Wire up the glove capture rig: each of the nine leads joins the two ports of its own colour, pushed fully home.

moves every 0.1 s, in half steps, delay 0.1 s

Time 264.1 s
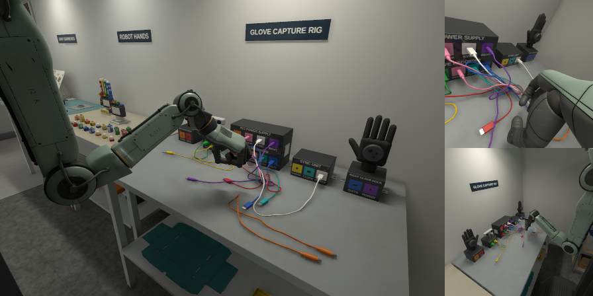C524 R508591423505598520599498486013t522534629i523579630m508552590r487548579e411571364

Re516536512
R500500500e515534511
Re515530511
R500500500e514524509
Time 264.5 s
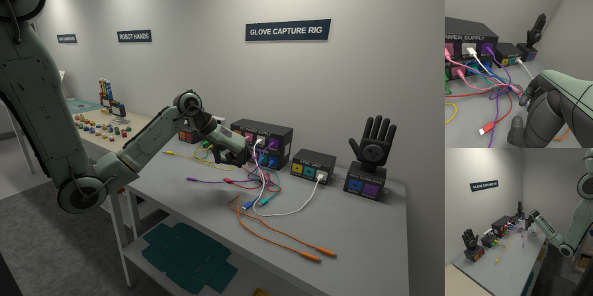C524 R508591423505598520599498486013t522534629i523579630m508552590r487548579e415579366

R500502500e508516506
Re505508503
hold
hold
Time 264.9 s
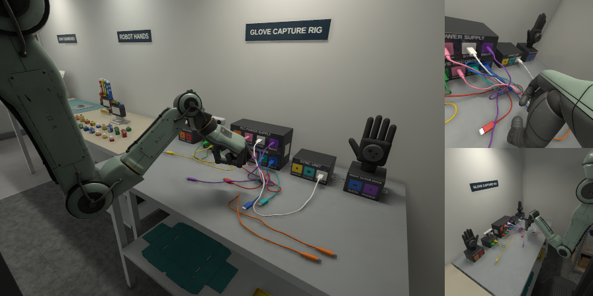C524 R508592423505598520599498486013t522534629i523579630m508552590r487548579e416583368

R506502497500490500500
R513506494499476501500
R525510489500458503500
R533512486500444503500
